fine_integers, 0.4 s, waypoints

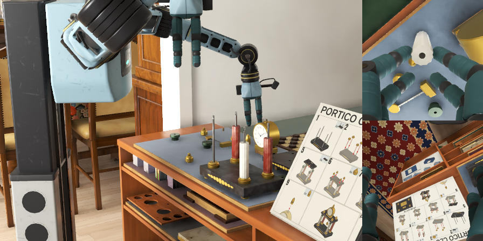R 268 -231 424, 0 0 -100, 0 100 0, 112, tips 19 -66 131, 19 66 131, -19 66 131, -19 -66 131. L 483 481 100, 10 -2 -99, -12 -99 0, 20, tips 18 18 131, 19 -19 131, -19 -17 131, -19 17 131. Base. Camera 276 -1463 603, -2 97 -25, 100 1 -2
26845,-23051,42412,-5,-31396,20,11170,1858,-6587,13115,1857,6573,13120,-1857,6573,13120,-1857,-6572,13121,48295,48127,10034,31218,-1862,1593,2027,1807,1770,13088,1857,-1878,13124,-1857,-1744,13082,-1857,1734,13077,0,0,0

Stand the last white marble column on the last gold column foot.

26837,-23041,42414,-5,-31396,28,11170,1858,-6583,13116,1857,6567,13123,-1857,6567,13123,-1857,-6567,13123,48296,48132,10041,31218,-1861,1596,72,1819,-954,11537,1857,2212,10458,-1857,2061,10653,-1857,-2072,10648,-8,-10,-2
